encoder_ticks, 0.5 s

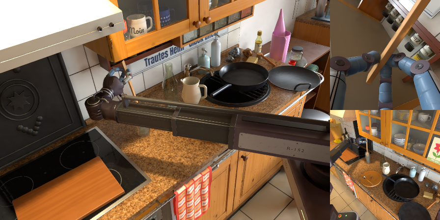R joints 14 163 188 -94 -90 -8, 760 -429 346, -23 -97 7, 96 -24 -14, 3, tips 0 -16 146, 5 4 145, -4 4 145. Torso joints 758. Camera 435 591 902, 13 -79 -60, -99 -10 -9
2207,163,188,976,1030,1956,3,0,-16,146,5,4,145,-4,4,145,758

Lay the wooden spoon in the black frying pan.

2204,162,187,966,1039,1941,31,0,10,129,-25,-15,115,26,-15,115,762
